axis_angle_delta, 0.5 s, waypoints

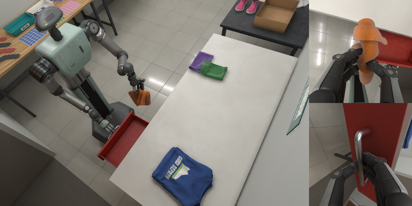R 394 -198 704, 83 -7 -55, 55 0 84, 0, tips 0 -5 143, 23 -3 144, 0 6 148, -23 0 145. L 505 139 993, 24 -5 -97, 13 -99 9, 11, tips 0 19 144, 23 -2 145, 0 -10 146, -23 -2 146. Base. Camera 1263 -469 2266, -39 38 -84, 83 55 -14

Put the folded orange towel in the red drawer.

right position: -1.8 -0.2 0.0; rotation: -0.19 0.54 -0.82 0.3; thumb: 0.0 1.9 -1.1; index: 0.0 -0.5 -0.3; middle: 0.0 -1.6 -0.7; ring: 0.0 -1.0 -0.5
left position: -0.1 0.0 0.1; rotation: 0.21 -0.91 -0.36 0.1; gripper: 0.0; thumb: 0.0 -2.1 -0.9; index: 0.0 1.1 -0.5; middle: 0.0 1.0 -0.4; ring: 0.0 1.1 -0.6
base: 0.0 0.0 0.0
